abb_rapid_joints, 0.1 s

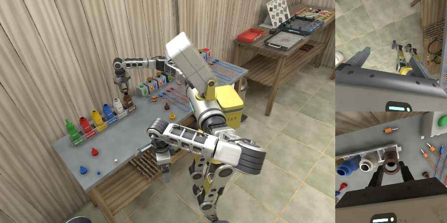R joints 85 66 -76 64 84 -98 53, 471 -521 192, -1 0 -100, -82 -57 1, 45. L joints 3 122 22 118 130 -94 35, 303 317 361, 0 0 -100, 0 -100 0, 110. Torso joints 478. Base. Camera 315 844 1095, -7 -75 -65, -98 17 -9
T_ROB_R: MoveAbsJ [85.3,66.2,-76.4,63.9,84.0,-97.8,52.6], vmax, fine, tool0;
T_ROB_R: g_MoveTo 44.6;
T_ROB_L: MoveAbsJ [2.8,122.2,22.0,118.3,130.0,-93.8,35.3], vmax, fine, tool0;
T_ROB_L: g_MoveTo 110.0;
Set_torso [477.8];
Set_base [0.0,0.0,0.0];

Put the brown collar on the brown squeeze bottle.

T_ROB_R: MoveAbsJ [85.0,66.2,-76.4,64.0,84.0,-97.5,52.7], vmax, fine, tool0;
T_ROB_R: g_MoveTo 38.7;
